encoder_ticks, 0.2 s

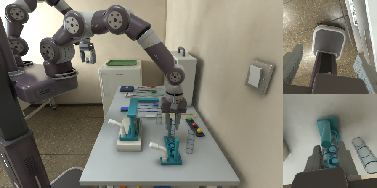R joints 74 54 19 66 0 41 -105, 198 -664 99, 0 0 -100, 52 -86 0, 29. L joints -22 17 18 101 0 44 22, 411 47 268, 0 0 -100, 0 -100 0, 94. Torso joints 826. Base. Camera -334 -841 482, 78 48 -40, 52 -86 -1
2888,2660,2268,2798,2048,2514,854,29,1799,2238,2254,3199,2049,2550,2296,94,826,0,0,2048

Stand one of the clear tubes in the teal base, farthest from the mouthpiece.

2888,2664,2267,2794,2047,2517,854,40,1799,2238,2253,3199,2048,2551,2297,94,826,0,0,2048
